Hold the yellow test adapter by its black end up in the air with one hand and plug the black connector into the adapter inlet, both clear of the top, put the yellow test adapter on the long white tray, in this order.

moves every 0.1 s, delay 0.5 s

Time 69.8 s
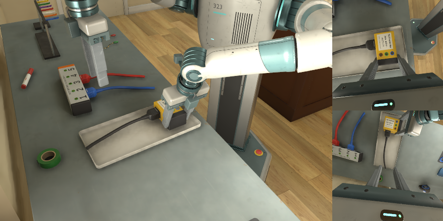C539 R459603409504600503556500417043e446547492 L509658432483594530586500551065e602573401

hold
hold
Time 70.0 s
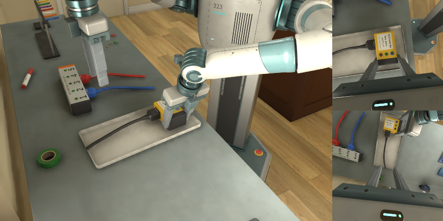C539 R459603409504600503556500417043e446547492 L509658432482594530586500551065e602573401

L501498501
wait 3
L501498501500500501523
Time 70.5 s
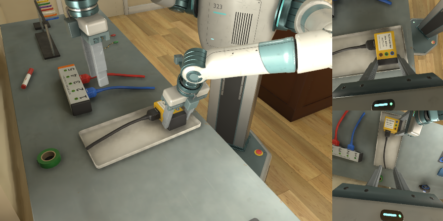C539 R459603409504600503556500417043e446547492 L509658432483594530586500551065e602574401

L501499501500500500500
hold
L501496500
L501490499
L502477497
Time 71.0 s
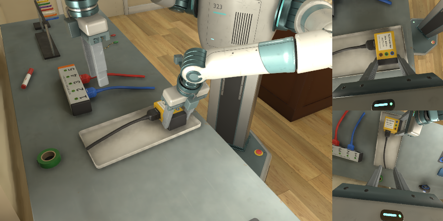C539 R459603409504600503556500417043e446547492 L509658432482594530586500551086e602573401

L504464495
L506450493
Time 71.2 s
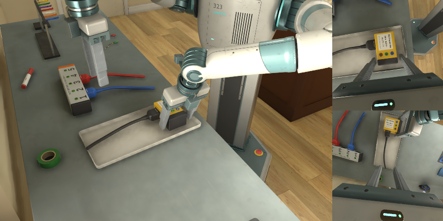C539 R459603409504600503556500417043e446547492 L509658432482594530586500551088e602573401

L507441491e511473506
L507443491e511475506
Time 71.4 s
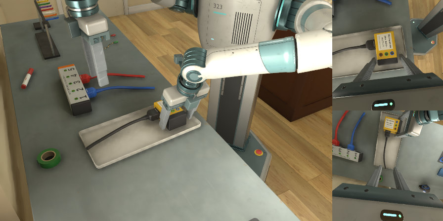C539 R459603409504600503556500417043e446547492 L509657432483594530586500551088e602573401

L506451492e507479506
R501499501 L505467494e504487504
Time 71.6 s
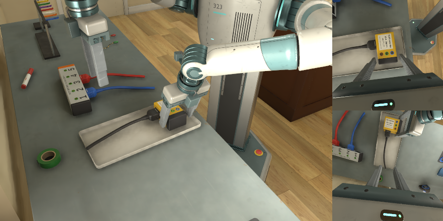C539 R459603409504600503556500417043e446547492 L509652431483594530586500551088e604571401

L503482497
hold
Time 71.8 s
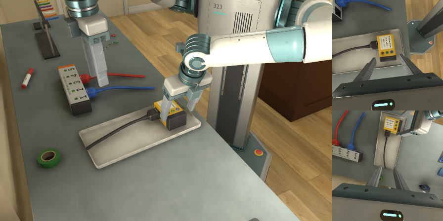C539 R459603409504600503556500417043e446547492 L510643429482594530586500551088e606566402

hold
hold
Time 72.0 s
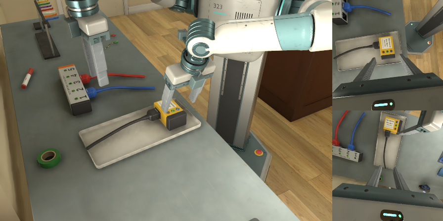C539 R459603409504600503556500417043e446547492 L511634428482594530586500551088e608562403

hold
hold
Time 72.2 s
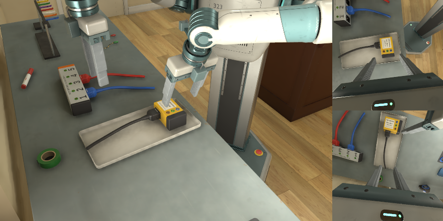C539 R459603409504600503556500417043e446547492 L512630427482594530586500551088e608560404

hold
hold
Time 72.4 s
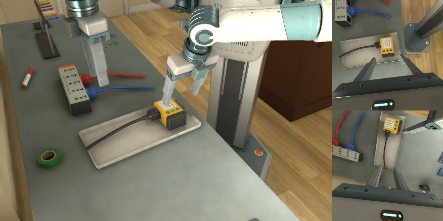C539 R459603409504600503556500417043e446547492 L512630427483594530586500551088e608560404

hold
hold
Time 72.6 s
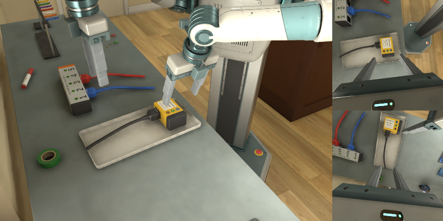C539 R459603409504600503556500417043e446547492 L512630427483594530586500551088e608560404

hold
hold
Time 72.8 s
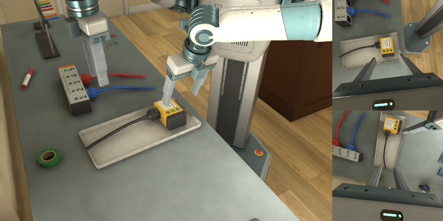C539 R459603409504600503556500417043e446547492 L512630427483594530586500551088e608560404

hold
hold
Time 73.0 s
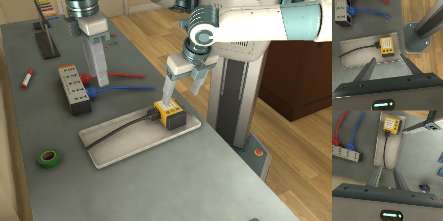C539 R459603409504600503556500417043e446547492 L512630427483594530586500551088e608560404

done
